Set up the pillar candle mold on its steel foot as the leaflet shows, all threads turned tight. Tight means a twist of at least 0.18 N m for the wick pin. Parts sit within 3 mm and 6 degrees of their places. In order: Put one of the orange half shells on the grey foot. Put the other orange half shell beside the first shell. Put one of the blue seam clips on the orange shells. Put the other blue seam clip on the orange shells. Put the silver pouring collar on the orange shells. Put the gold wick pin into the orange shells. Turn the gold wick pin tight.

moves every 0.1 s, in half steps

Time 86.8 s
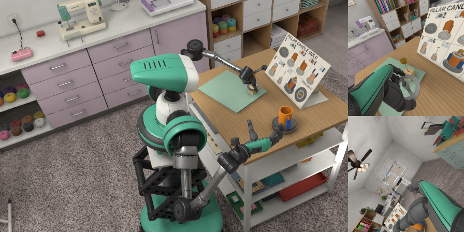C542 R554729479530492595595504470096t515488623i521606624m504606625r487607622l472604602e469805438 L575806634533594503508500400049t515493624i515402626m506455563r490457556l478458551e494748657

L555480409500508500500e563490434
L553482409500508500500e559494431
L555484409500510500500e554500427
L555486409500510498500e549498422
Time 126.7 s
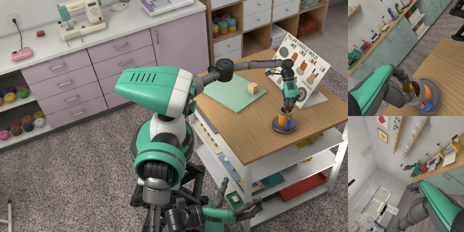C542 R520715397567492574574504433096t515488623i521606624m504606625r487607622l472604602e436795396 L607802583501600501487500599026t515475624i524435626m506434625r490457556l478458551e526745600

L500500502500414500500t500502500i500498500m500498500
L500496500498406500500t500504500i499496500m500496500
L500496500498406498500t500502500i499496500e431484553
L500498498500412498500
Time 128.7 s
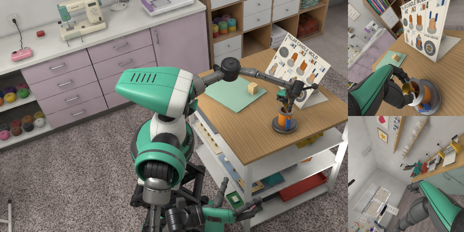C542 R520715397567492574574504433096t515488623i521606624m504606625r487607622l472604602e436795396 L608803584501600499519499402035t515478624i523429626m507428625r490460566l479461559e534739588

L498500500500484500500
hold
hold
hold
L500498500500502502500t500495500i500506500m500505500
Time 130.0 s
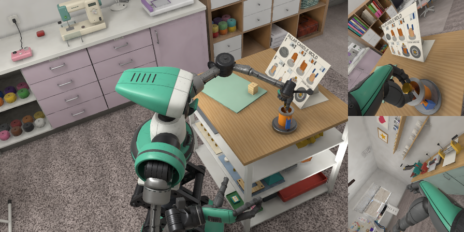C542 R520715397567492574574504433096t515488623i521606624m504606625r487607622l472604602e436795396 L608802583500600500468500405024t516474624i524436625m506435625r490460565l479461559e526737600

L498500502498594500500e439498566
L498500502498592500500t499484496i499509498m500508497r500500497l501500498
L498500500500592500500l501499498
L498500500500594500500r500500497l501499498
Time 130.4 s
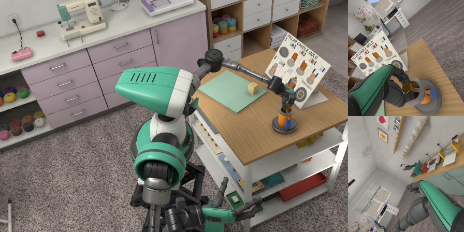C542 R520715397567492574574504433096t515488623i521606624m504606625r487607622l472604602e436795396 L608802583499600500414500448022t517473624i524437625m506435625r491460561l479460555e513738612

L498500500498594500500r500500497l500500498
L498500500498588500500
L498500502498582498500r500499497l500500498
L498500502498580498500
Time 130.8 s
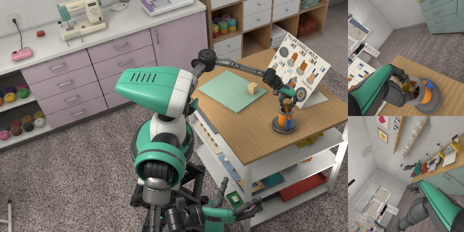C542 R520715397567492574574504433096t515488623i521606624m504606625r487607622l472604602e436795396 L607802583500600501401500512022t516473624i524437625m507435625r491460558l479460553e506740617

L498500502498578500500e506500497
L498500502498580500500m499508497r499499499l500499499
L498500500500582500500
L498500502500584502500
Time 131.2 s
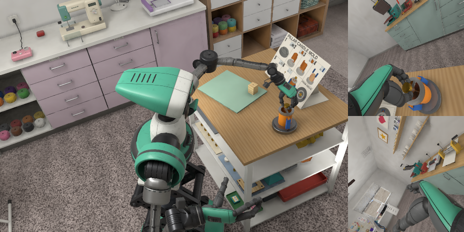C542 R520715397567492574574504433096t515488623i521606624m504606625r487607622l472604602e436795396 L607802583501600501425500566022t516473624i524437625m506435625r490459557l479459552e509741615

L498500502498588502500r500498499l500499499
L498500500498588500500
L500500500498576500500e569508433
L500500500500560502500
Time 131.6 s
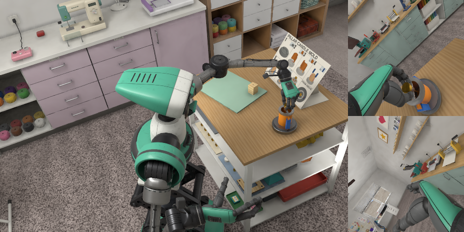C542 R520715397567492574574504433096t515488623i521606624m504606625r487607622l472604602e436795396 L607802583501600500478501598022t516473624i524437625m506435625r490457556l478458551e523744604

L500500500500540502500
L500500500500524502500
hold
Lt498485495
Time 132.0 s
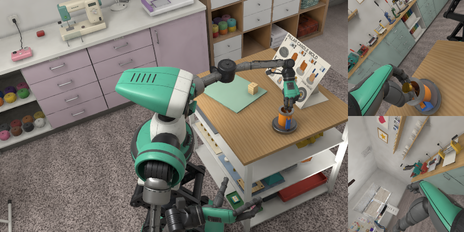C542 R520715397567492574574504433096t515488623i521606624m504606625r487607622l472604602e436795396 L607802583501600500499500600022t516473624i524437625m506435625r490457556l478458551e529745595

L498500498500500500500
hold
L500498500
hold
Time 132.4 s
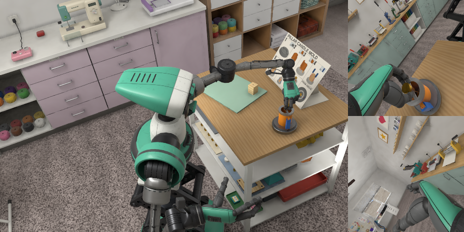C542 R520715397567492574574504433096t515488623i521606624m504606625r487607622l472604602e436795396 L607802583501600500499500600022t515474624i524438625m506435625r490457556l478458551e529745596

hold
L500498500500502500500t500488497i499505498m500505498
Lt500497500i500501500m500502500
L502500498500486500500t500501500i500499500m500499500
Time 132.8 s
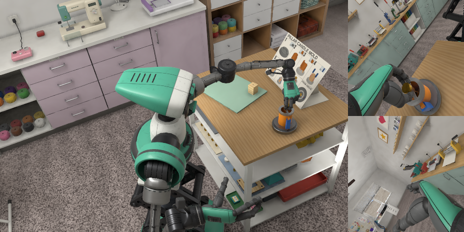C542 R520715397567492574574504433096t515488623i521606624m504606625r487607622l472604602e436795396 L607802583501600499499501600023t515474624i524437625m506435625r490457556l478458551e530745595

L502500498502464500500t500501500i500499500m500499500
L500500502502436500500t500501500i500498500m500498500
L498500502500414498500t500501500i500497500m500497500e419482583
L498498502500406498500t500503500i500496500m500496500
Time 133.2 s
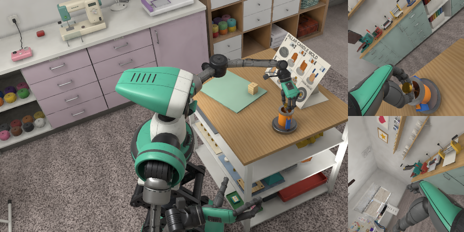C542 R520715397567492574574504433096t515488623i521606624m504606625r487607622l472604602e436795396 L607802583500600501457499590028t515476624i524434625m506433625r490457556l478458551e518742609

L498498500498408498500t500501500
L500498500498414498500
L502500500500418498500i500497500m500499500r500501504l501502502
L502500500500420498500l500501503
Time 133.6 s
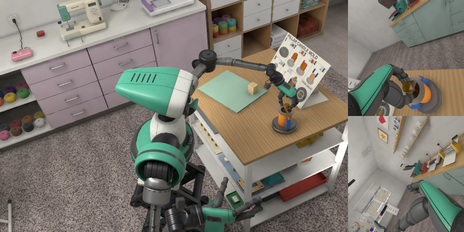C542 R520715397567492574574504433096t515488623i521606624m504606625r487607622l472604602e436795395 L607802583500600500411500545032t514478624i524431625m506430625r490457557l478458551e507740617

L502498500500422500500m500499500r500502507l501502506e494490503
L502498500500422500500l500500504
L502500500500414500500r500500503l500501502
L502502502502406500500m501499500r500500502l500500502e537486476
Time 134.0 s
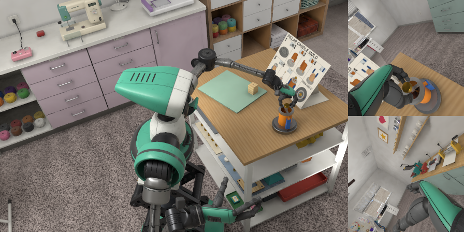C542 R519715397567492574574504433096t515488623i521606624m504606625r487607622l472604602e436795396 L607802583500600499401500486033t514478624i524429625m506429625r490459563l478460556e507739616

L502500502502402500500r500500502
L502498502502402500500
L500500502502402502500r500500502l500500501
L500500502500402502500r500501501e569490433
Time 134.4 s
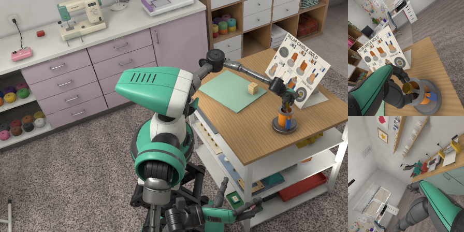C542 R520715397567492574574504433096t515488623i521606624m504606625r487607622l472604602e436795396 L608802583501600499435500424034t514478624i524429625m507428625r490459565l478460558e518737608

L500500502500402502500l500500501
L498500502501402504500
L498502500501414504500l501501501
L498500498500428502500e541510437
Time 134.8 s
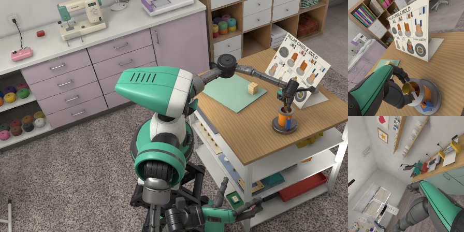C542 R520715397567492574574504433096t515488623i521606624m504606625r487607622l472604602e436795396 L608802584501600499499499400034t514478624i524429625m507428625r490460566l478460559e531737593

L496500499500448502500
L498498498500468502500
L498500500500484502500
hold
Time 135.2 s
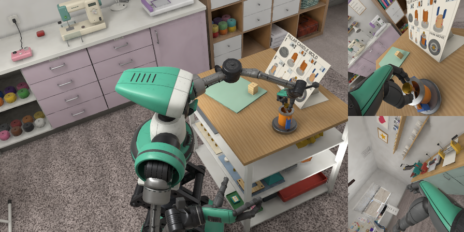C542 R520715397567492574574504433096t515488623i521606624m504606625r487607622l472604602e436795396 L607803584500600499527499404034t514478624i524429625m507428625r490460566l479461560e535739586

hold
hold
L500498500500504500500t501495500i500505500m500505500
L500498500502508500500
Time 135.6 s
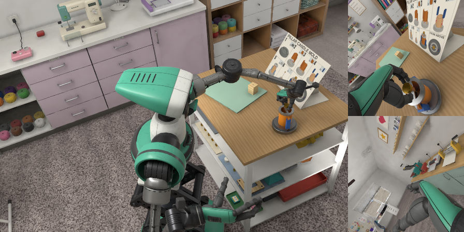C542 R520715397567492574574504433096t515488623i521606624m504606625r487607622l472604602e436795396 L607803584500600499525499403030t515476624i524432625m507431625r490460566l479461560e535739586

L500500500502512500500t500495500i500505500
L500500500500518500500t500501500i500505500m500505500
L500500502498534500500t500501500i500505500
L500500502500550500500i500505500m500499500e474486542
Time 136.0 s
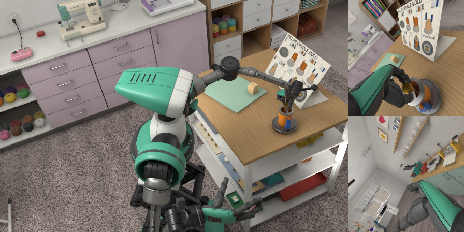C542 R520715397567492574574504433096t515488623i521606624m504606625r487607622l472604602e436795396 L608803584500600499505499400026t515477625i524437626m507435625r490460566l479461560e533738590

L500500500500570500500t500495499i499501499m500501499
L500500498500584500500t500487498i499502499m499503499r500499498l500499498
L498498498500592500500t501482496i499505498m499507498r500500497l500500497e443494569
L498498500498594500500t500481495i499508498m499508498
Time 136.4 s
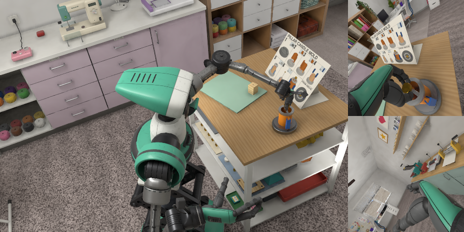C542 R520715397567492574574504433096t515488623i521606624m504606625r487607622l472604602e436795396 L608802583500600500444500417022t517473625i524437625m506435625r490460564l479461557e523736603

L498500502498594500500t499483495m500508497r500500497l501500497
L498500502500592498500t498483495i498509498m500509497r500500497
L498500502500592498500l501499498e442508545
L498500502498592500500r500500497l500500498
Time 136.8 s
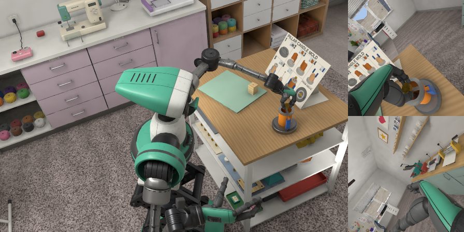C542 R520714397567492574574504433096t515488623i521606624m504606625r487607622l472604602e436795396 L608802583500600500404500472022t517473624i524437626m506435625r491460561l479460555e511738614

L498500502498588500500
L498500502498584500500r500500497l500500498
L499500504498582500500
L499500504498578500500
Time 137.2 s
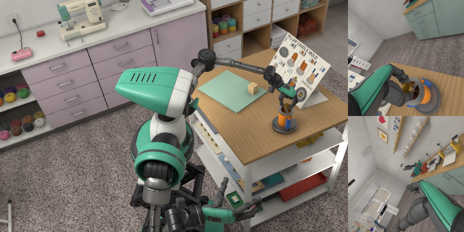C542 R520715397567492574574504433096t515488623i521606624m504606625r487607622l472604602e436795396 L607802583500600500406500534022t516473624i523437626m506435625r491460558l479460553e506740617

L499500504500578500500t498483495r499499499l500499499
L499500504500582500500
L500500502498586500500
L500500502498588500500m500510496r500499499l500499499
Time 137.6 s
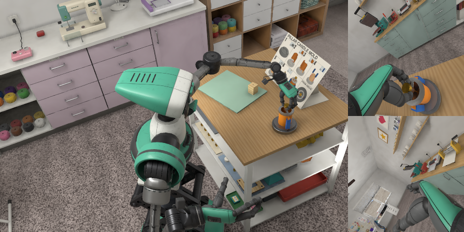C542 R519715397567492574574504433096t515488623i521606624m504606625r487607622l472604602e436795396 L607802583501600501444500583022t516473625i523437626m506435625r490459557l479459552e512742613

L500500502498588500500
L502500502498576502500
L502500502500560502500t497483495i499508497r500498499
L502500500500540500500
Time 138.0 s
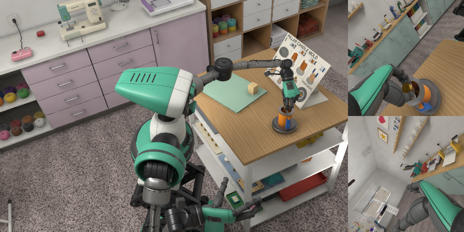C542 R520715397567492574574504433096t515488623i521606624m504606625r487607622l472604602e436795396 L607802583501600500492500600022t516473625i524438625m506435625r490458556l478458551e526745600

L500500500500524500500
hold
hold
L502498500500500502500t498483495i499507498m500509497
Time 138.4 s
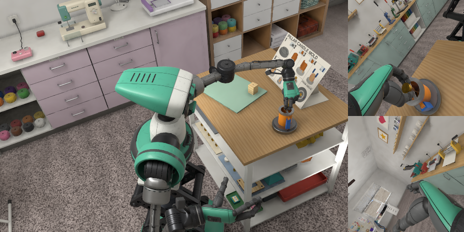C542 R520715397567492574574504433096t515488623i521606624m504606625r487607622l472604602e436795396 L607802583501600500499500600022t515473624i524438625m506435625r490457556l478458551e529746596

L502498498500502502500t499492498i499503499m500504498
L502500498t500501500i499500500m500501500
L502500498500486500500i500499500m500499500
L502500500500464500500t500501500i500498500m500498500
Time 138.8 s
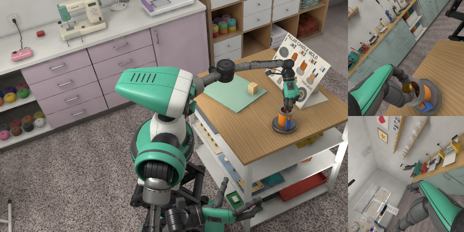C542 R520715397567492574574504433096t515488623i521606624m504606625r487607622l472604602e436795396 L607803583501600501492500600026t515476625i524436625m506434625r490457556l478458551e528745597

L502500502498436500500t500501500i500498500m500497500e439482570
L500500500498414500500t500503500i500497500m500496500
L498498500500406500500t500504500i500493500m500496500r500501502l501502502
L500498500500406498500t500502500r500502506l500502505
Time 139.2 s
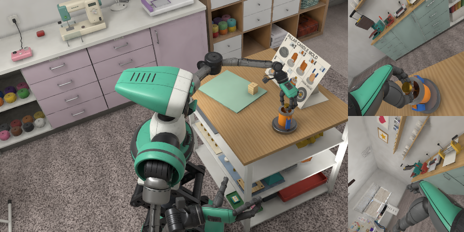C542 R520714397567492574574504433096t515488623i521606624m504606625r487607622l472604602e436795396 L607802583499600501435499576033t515479625i524431625m506430625r490458557l479460552e514742612

L502498498498412498500i500496500r500501505l500501504
L500498498498418498500t500499500r500501503l500501503
L500498500500422498500r500502503l500500502
L502500500500422498500r500502504
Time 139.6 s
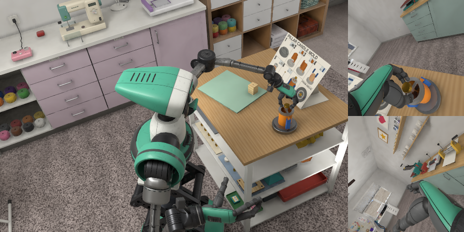C542 R520715397567492574574504433096t515488623i521606624m504606625r487607622l472604602e436795396 L607802583500600499403501525034t515478625i524429625m506429625r490460562l478461556e505741617

L502500500500420500500r500501503l500500502
L502500502500414502500r500500502e519488489
L504500501502406500500r500499501l501500502
L502498502502402500500r500499501
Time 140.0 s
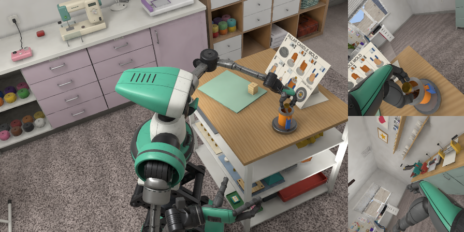C542 R520715397567492574574504433096t515488623i521606624m504606625r487607622l472604602e436795396 L607802583501600499408500461034t515478625i524428625m506429625r490460565l479461558e509739615

L502498502502402502500
L503500504502402502500l500500501e565484444
L500502502502402502500
L500498502502400502500
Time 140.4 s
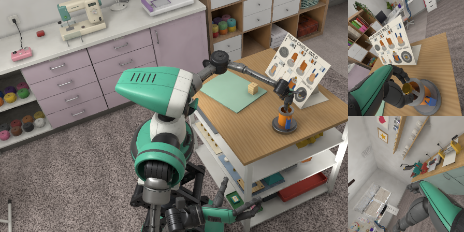C542 R520714397567492574574504433096t515488623i521606624m504606625r487607622l472604602e436795396 L608802584501600499458500409034t515478625i524429625m506429625r490460566l479461559e522737605

L498500500500402502500
L498500500500414502500e550506430
L498502498501428504500
L498500498501450504500
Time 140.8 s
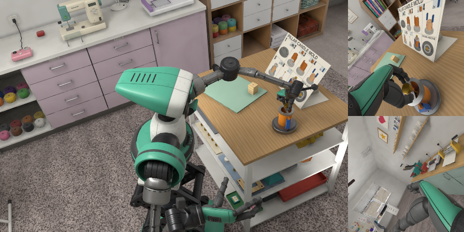C542 R520715397567492574574504433096t515488623i521606624m504606625r487607622l472604602e436795396 L608803583501600499516499401034t515478625i524429625m506429625r490460566l479461559e533738590

L496500499500468502500
L498498500500484500500
hold
hold
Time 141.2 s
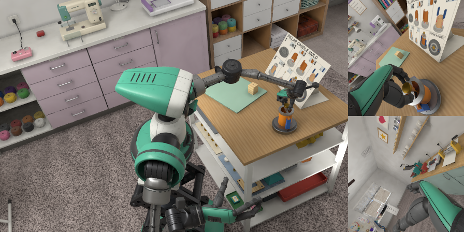C542 R520715397567492574574504433096t515488623i521606624m504606625r487607622l472604602e436795396 L608803583501600499526499403034t515478625i524429625m506429625r490460566l479461559e535740586

L498500502500504502500t500497500i500503500m500502500
L498500502500506502500t500494500i500505500m500505500
L500500502500512500500t500494500i500505500
L500500500500518500500t500499500i500505500m500505500
